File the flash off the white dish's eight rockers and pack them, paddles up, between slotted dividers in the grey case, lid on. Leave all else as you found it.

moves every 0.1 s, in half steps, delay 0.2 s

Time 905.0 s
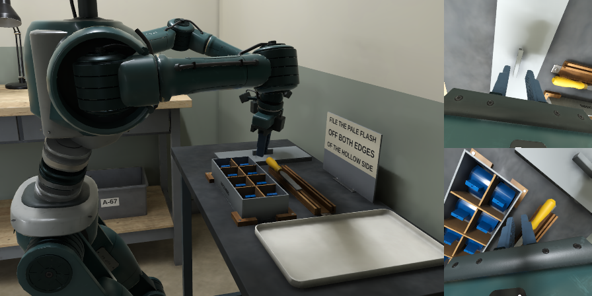C518 R534594532491598518559491580014e526526450 L536597580500600501528501404030e467517595

R538510509506566516500
R532510506506554511500
R522508506504536506500
R512508503503522503500
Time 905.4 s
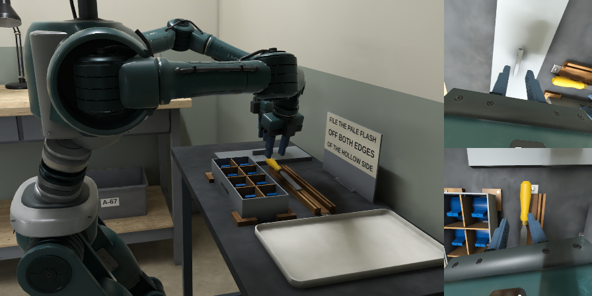C518 R542596534490596527592498540036e527529449 L536597580500600501528501404030e467517595

hold
R503502499500502500500
hold
hold
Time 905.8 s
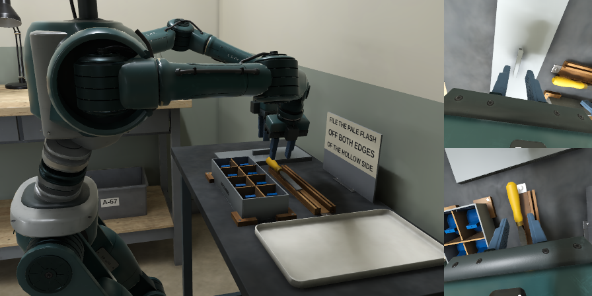C518 R545597535492595530596500527036e527530448 L536597580500600501528501404030e467517595

R499508502500500500494
R496516505
R494528508497500501500
R495536511
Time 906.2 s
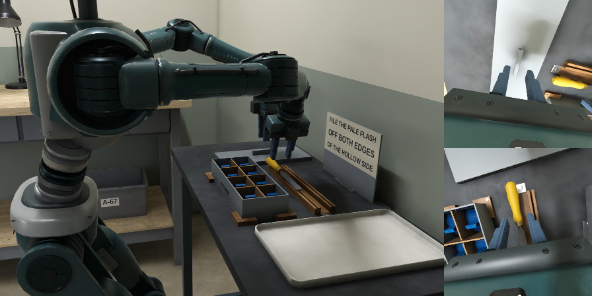C518 R545598535492595530596500526030e526531449 L536597580500600501528501404030e467517595

R495538511496498498500
R496532509
R497522507
R500514504
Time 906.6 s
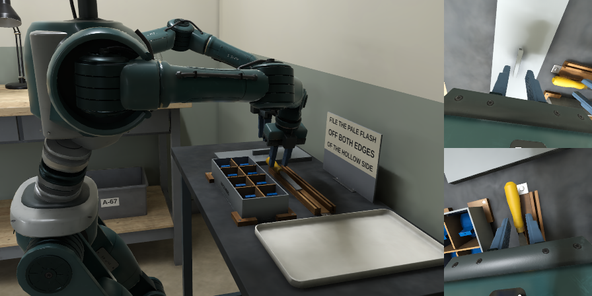C518 R544605537492596528596500527030e525535453 L536597580500600501528501404030e467517595

R501506503
hold
hold
R500500500500500500470
